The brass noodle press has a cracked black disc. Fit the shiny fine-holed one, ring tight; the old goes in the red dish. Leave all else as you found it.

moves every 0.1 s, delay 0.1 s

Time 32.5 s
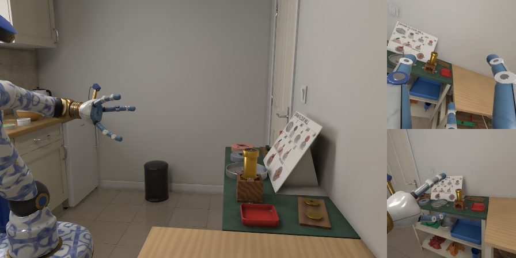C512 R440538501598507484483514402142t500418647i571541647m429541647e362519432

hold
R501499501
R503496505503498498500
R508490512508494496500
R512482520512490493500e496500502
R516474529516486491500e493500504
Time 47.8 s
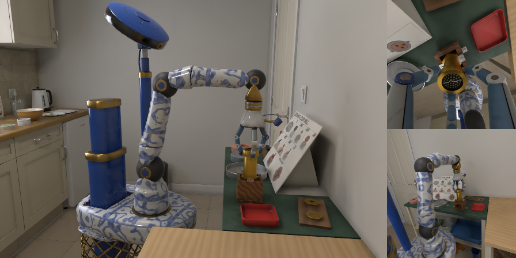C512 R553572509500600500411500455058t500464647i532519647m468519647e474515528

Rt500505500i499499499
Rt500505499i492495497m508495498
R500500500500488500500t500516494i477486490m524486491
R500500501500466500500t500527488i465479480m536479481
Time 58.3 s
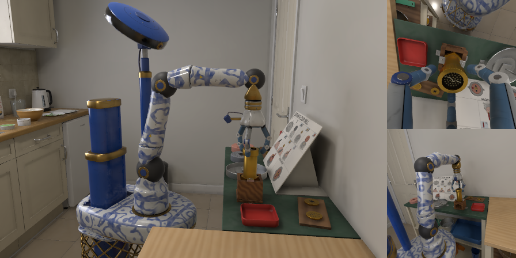C512 R553572509500600500550500587067t500459646i536521647m464521646e473515527

R500500501500554500500
R499500500500553500500
R500499500500553500500
R500499501499554500500
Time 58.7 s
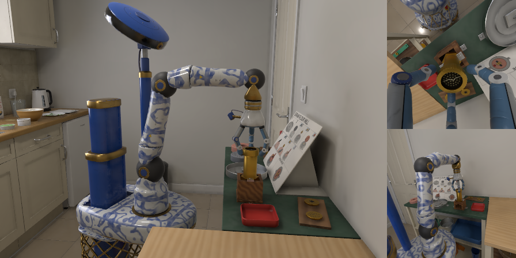C512 R553572509500600500597500524067t500459646i536521647m464521646e473515527

R500500500500555500500
R500500500500553500500
R500500500500554500500
R500500501500554500500
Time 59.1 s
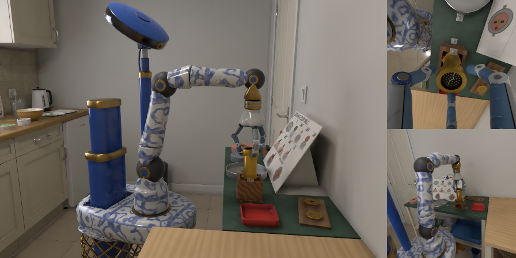C512 R553571509500600500590500457067t500459646i536521647m464521646e473515527

R500500500500554500500
R500500500500554500500
R501500501499554500500
R500499500499554500500
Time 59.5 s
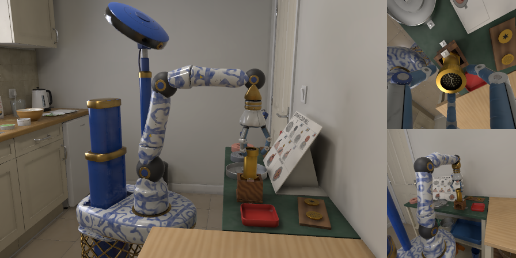C512 R553572509500600500533500406067t500459646i536521647m464521646e473515528

R500499500500551500500t500502500i498499500m502499500
R500500500500539500500t500505500i495497500m504498500
R501500501500524500500m504498500
R501500501500510500500t500505500i495497500m504498500
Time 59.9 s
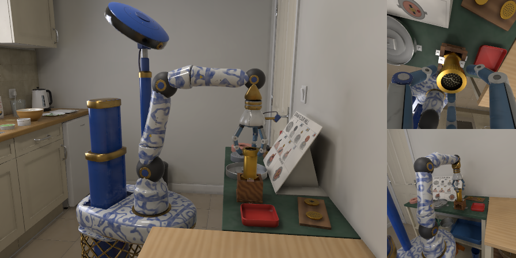C512 R553571509500600500455500411064t500460647i534520647m466520646e474515528

R500500500500503500500t500505500i495497500m504498500
Rt500505500i495497500m499500500
Rt500505500i500500499m499500500
R500500500500497500500t500505498i492495497m508495498
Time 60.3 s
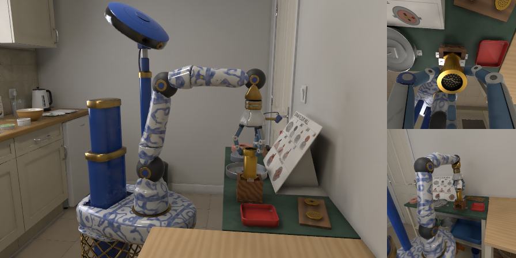C512 R553572510500600500447500416055t500466647i530517647m468519647e474515528

R499500500500480500500t500517494i477487490m524486491
R499499500500459500500t500527488i464479480m536479481
R499499500500448500500t500530486i462478477m538478478
R499499500500444500500
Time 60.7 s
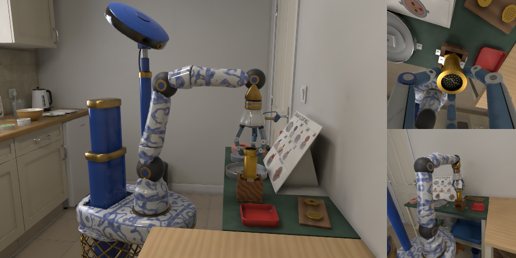C512 R553572510500600500473500404051t500468646i529516646m469518646e474515528

R499498500501444500500
R499498500501445500500t500530486
R499498499501444500500
R499498499500444500500
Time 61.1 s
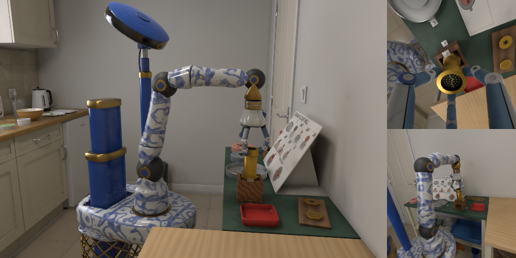C512 R553572510500600500542500409051t500468646i528516646m470518646e473515528

R499498499500445500500
R499498498501446500500
R499498498501445500500
R500498498500445500500
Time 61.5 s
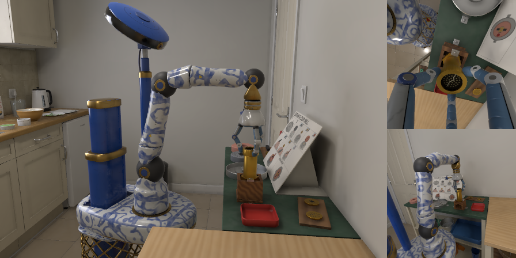C512 R552572510500600500598500478051t500468646i528516646m470518646e473515527

R500498498500444500500
R501498498500445500500
R501497498501445500500
R501497498500444501500
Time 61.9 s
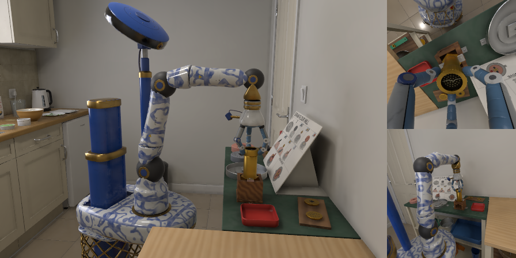C512 R552571509500600500583500555051t500468646i529516646m470518646e472515527

R501497498500444500500
R502497498500445500500
R502497498500445500500
R502497499500444500500
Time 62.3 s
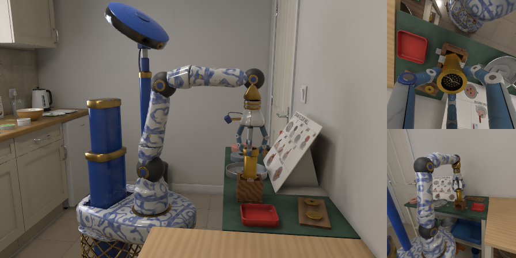C512 R552571509500600500518500598051t500468646i529516646m470518646e473515527

R502497499500445500500i461480477
R502497500500446500500
R501499500500465500500
R500500500500486500500
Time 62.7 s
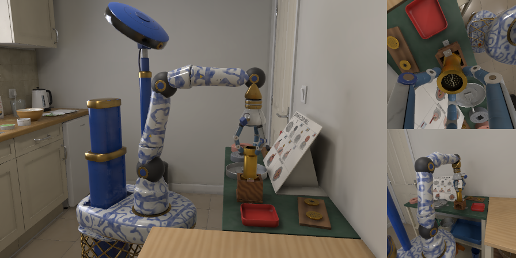C512 R553571509500600500450500587050t500469646i529516646m470519646e473515526

hold
R500500500500500500500
hold
R500498500
R500493500
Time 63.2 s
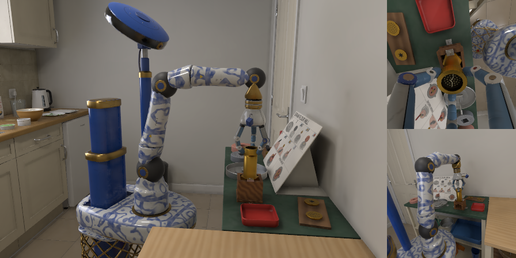C512 R553571509500600500432500574050t500469646i529516646m470518646e473515526

R500487500
R500481498500502500500
R499477495500504500500
R496480486500505500500
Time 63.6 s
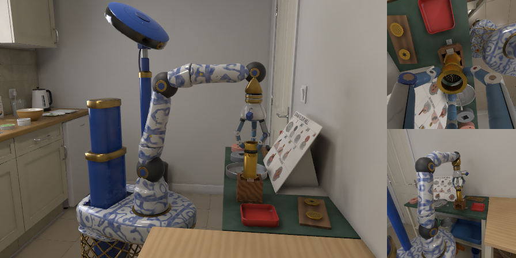C512 R553565508500600500434500575050t500469646i529516646m470518646e474515526

R492487476500506500500
R489497463500509501500
R487505453500511501500
R486513449500511500500
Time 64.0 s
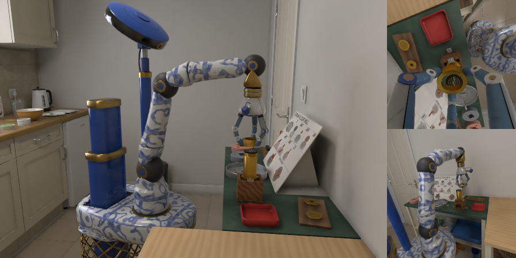C512 R550560499500600500441500580050t500469646i529516646m470518646e474515524

R485516449500511500500
R485520451500512500500
R486523451499512500500
R487525453499512500500
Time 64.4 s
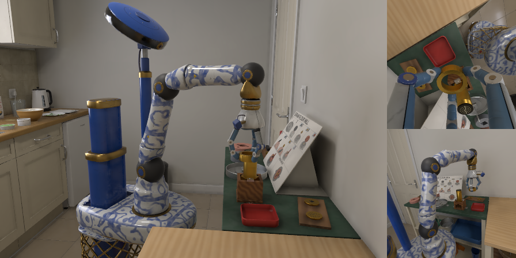C512 R545567477500600501455499589050t500469646i528516646m470518646e476516519

R487528455499512500500
R487529456499511500500
R487529455499511500500
R488530455499512500500
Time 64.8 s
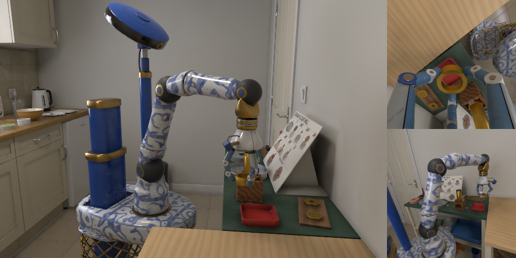C512 R538580455500600500472500596050t500469646i528516646m470518646e479518512

R487530455499512500500
R487529456499511500500
R488531457499511499500
R491537465499511500500
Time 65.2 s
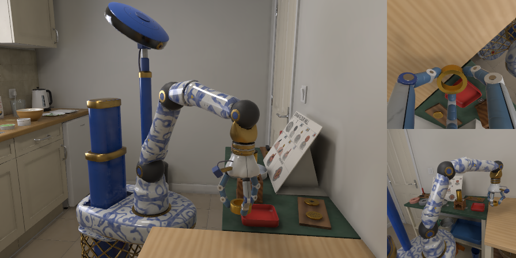C512 R533593436499600500489500599050t500469646i528516646m470518646e483523502

R493540476499511500500
R497536488499508500500
R499527496499505499500
R500520500500503500500i462481477m537477478
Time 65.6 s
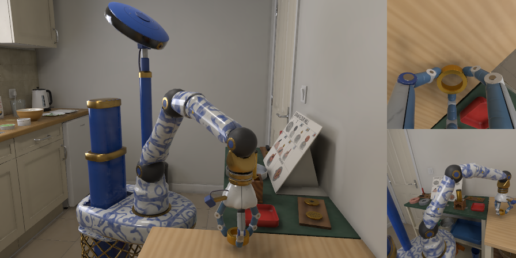C512 R531607427500600500502500600050t500469646i528516646m470518646e487528494

R500514500500501500500
R500508500
hold
hold
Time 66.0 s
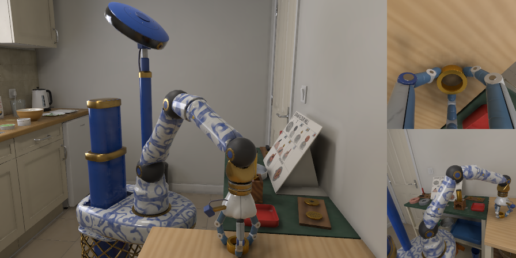C512 R531613427500600500504500600050t500469646i528517646m470518646e487529493

R501500501t500517494i477488491m522486491
R501499501t500502500i498499500m502499500
Rt500499500i501500500m499500500
R500499500t500499500i501501500m499501500
Rt500499500i501501500
Rt500498500i501501500m499501500
R500500500t500494500i505503500m496502500
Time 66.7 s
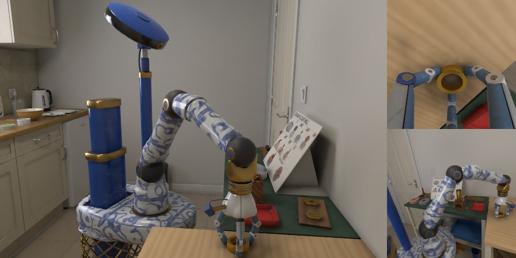C512 R531613427500600500504500600056t500466646i531518647m467520646e487529493

Rt500494500i504502500m496502500
Rm498501500
R500499500m500499500
R500494500e500494501
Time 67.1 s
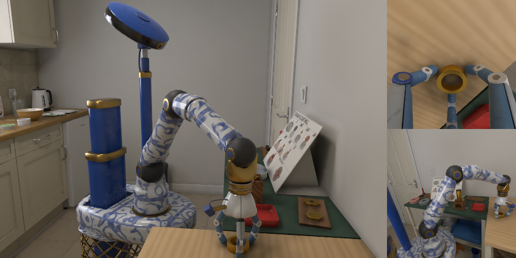C512 R531613427500600500504500600066t500460646i534520647m464521646e487529493

R500486500e500486501
R500478500e500480501
R500473500e499478501
R500474500e499478501
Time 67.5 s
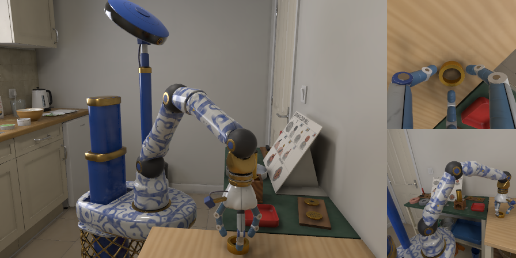C512 R531606427500600500504500600065t500460646i535520647m464520646e487524493

R500479500e500479500
R500480500e500479500
R500479500e500479500
R499479500e500479500
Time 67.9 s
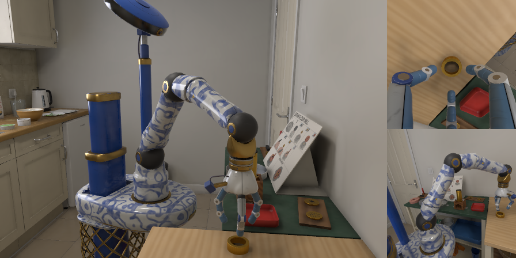C512 R531597427500600500504500600065t500460646i535520647m464520646e487515493

R500482500e500479500
R500489500e501483499
hold
hold
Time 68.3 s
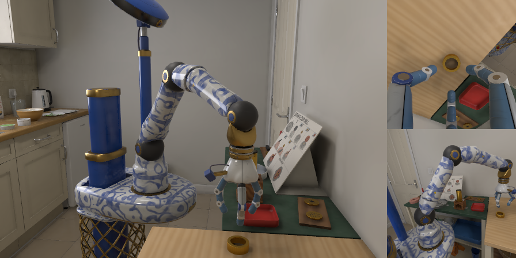C512 R531591427500600500504500600065t500460646i535520647m464520646e487507493

hold
hold
hold
R503494511i499499500
R507488524t500506499i492495498m508496499
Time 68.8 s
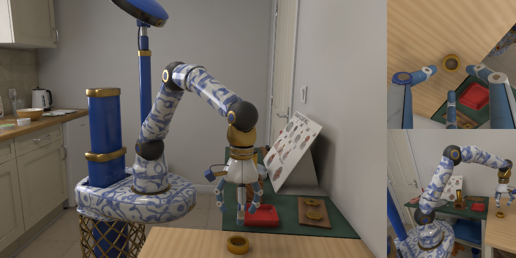C512 R531591427500600500504500600065t500460646i535520647m464520646e487506493

R510481537t500502500i498499500m502499500
R512479544t500504499i495497499m505497499
R513477547500500500500t500500501i502501501m499500501
R513477548
